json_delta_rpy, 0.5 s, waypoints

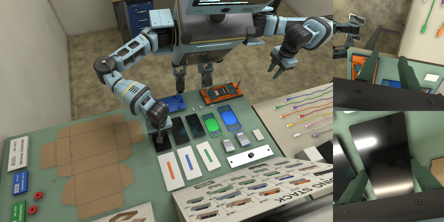R 512 -320 19, 0 0 -100, 16 -99 0, 77. L 338 262 172, 0 0 -100, 99 14 0, 36. Base. Camera 901 -342 867, -52 7 -85, 14 99 0

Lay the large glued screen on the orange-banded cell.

{"right": {"position": {"x": -24.0, "y": 44.0, "z": 57.1}, "rotation": {"roll": -0.3, "pitch": 0.2, "yaw": -8.3}, "grip": 0.66}, "left": {"position": {"x": 0.0, "y": 0.0, "z": 0.1}}, "base": {"forward": -0.2, "left": -0.2, "turn_left": 0.0}}
